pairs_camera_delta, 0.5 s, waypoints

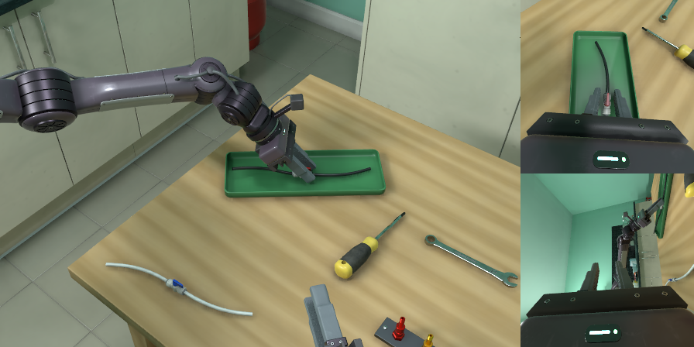R 74 166 795, -23 -83 51, -12 54 83, 30. L 98 -6 1228, 65 60 46, -12 69 -72, 24. Camera 885, -2 -71 -71

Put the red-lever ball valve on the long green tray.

R: position x=+0 y=+0 z=+0 rotation rx=+0.0 ry=+0.1 rz=+0.0 | L: position x=-18 y=-34 z=-30 rotation rx=+0.0 ry=+0.0 rz=-0.1
